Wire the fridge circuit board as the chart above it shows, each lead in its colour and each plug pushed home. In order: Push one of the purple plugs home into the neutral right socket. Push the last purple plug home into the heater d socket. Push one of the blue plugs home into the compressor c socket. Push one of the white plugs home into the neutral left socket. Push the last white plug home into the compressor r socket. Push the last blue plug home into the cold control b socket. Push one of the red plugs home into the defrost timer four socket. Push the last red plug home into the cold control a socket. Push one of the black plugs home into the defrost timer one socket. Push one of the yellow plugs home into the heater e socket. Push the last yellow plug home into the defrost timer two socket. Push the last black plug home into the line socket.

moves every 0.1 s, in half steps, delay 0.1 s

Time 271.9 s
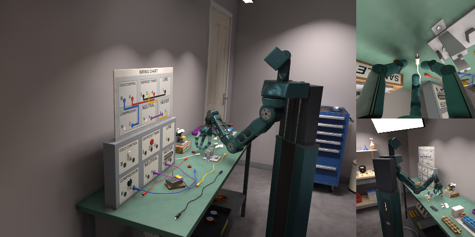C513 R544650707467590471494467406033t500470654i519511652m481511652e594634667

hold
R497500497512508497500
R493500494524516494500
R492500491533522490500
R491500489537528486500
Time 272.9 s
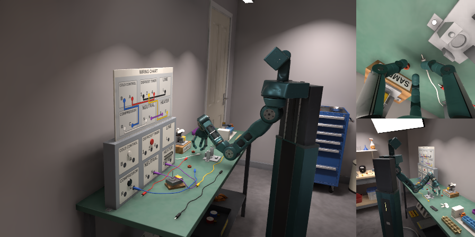C513 R541651705489596524461518410033t500470654i519511652m481511652e586639650

R488496483541518460500
R480498469537512460500
R474502457530508465500
R478506455518504477500
R483508462
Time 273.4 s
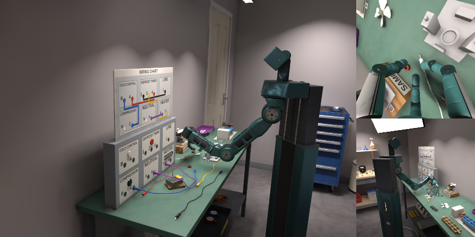C513 R537651697526580554465560428033t500470654i519511652m481511652e576636637

R492506477
hold
R500500500500500500500
hold
R500500500
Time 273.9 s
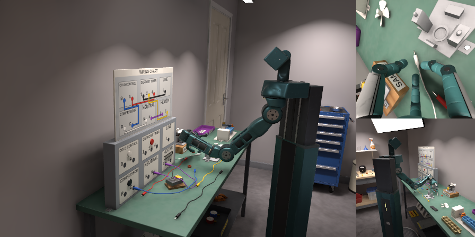C513 R535651694526580554466560428033t500470654i519511652m481511652e575635635

hold
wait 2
Rt500523497i500500501
Rt500534486
Rt500539475
Rt500535467
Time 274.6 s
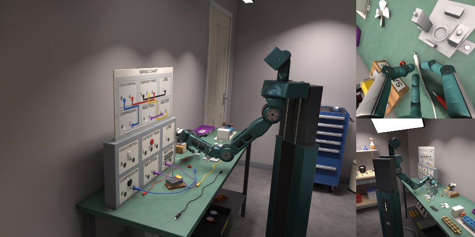C513 R536651694526580554466560428015t500502642i519511653m481511652e576635635

Rt500526471
Rt500517479
Rt500508488
Rt500502491
hold
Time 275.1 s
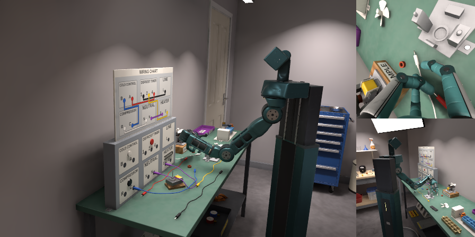C513 R536651694526580554466560428032t500529608i519511653m481511652e576635635

Rt500500495
Rt500500497
hold
R501502502
R506508515
R512518527
R516524530t500500501
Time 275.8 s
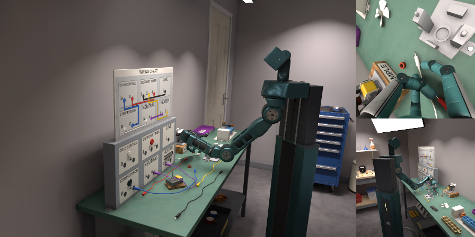C513 R536653696526580554466560428032t500529604i519511653m481511652e576636636

R515526528
R510530517t500500502
R504530509
R502520504
hold
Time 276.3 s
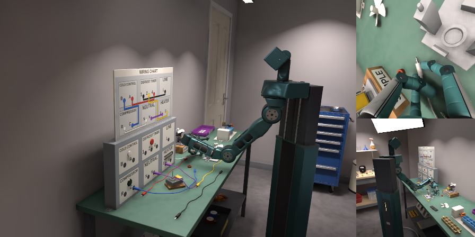C513 R539659702526580554466560428031t500529606i518510652m482511652e579638638

R500508500498500501500m499500501
Ri503502501m499501502
Ri505503502m498501503
R500506500i506503503m497502504
Ri493496502m509495501
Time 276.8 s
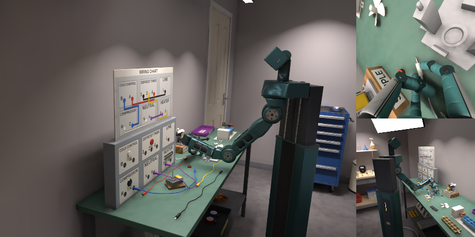C513 R539659702526580554465560428030t500529606i518510652m483510652e579638638

Ri482490493m522487486
hold
Ri490495494m516492488
Ri490495495m511496493
Ri490495495m511496493
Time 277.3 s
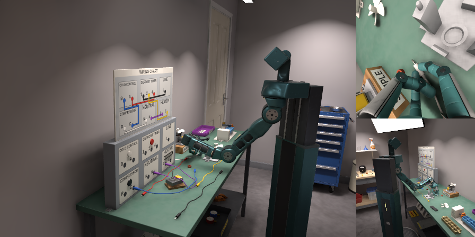C513 R539660702526580554465560428020t500529606i513507652m491505649e579638638

Rm511497494
Rm510497494
Rm510497494
Ri491494495m510497495
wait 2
R500500500
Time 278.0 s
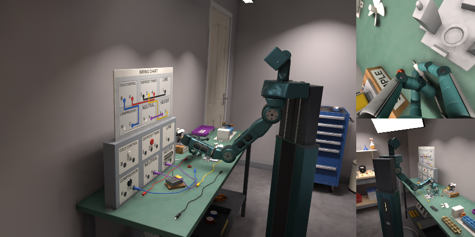C513 R539660702526580554465560428020t500529606i513507652m491505649e579638638

R500498500
R500496500
R500492500
R500488500t500500499
R500482500
R500478500
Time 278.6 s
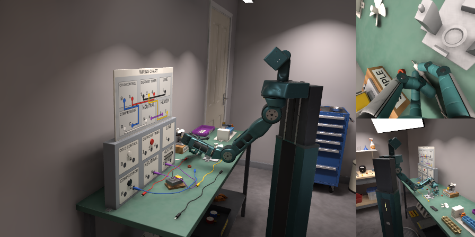C513 R539658702526580554465560428019t500529606i512507651m491505650e579637638

R500476500t500500501
R500480500
R502486499
R502492499
hold
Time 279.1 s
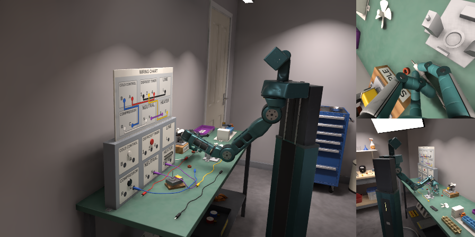C513 R539653702526580554465560428019t500529606i512507651m491505650e578637638

hold
hold
hold
R495490498507490495500
R492476497514482492500
R491456495517480490500
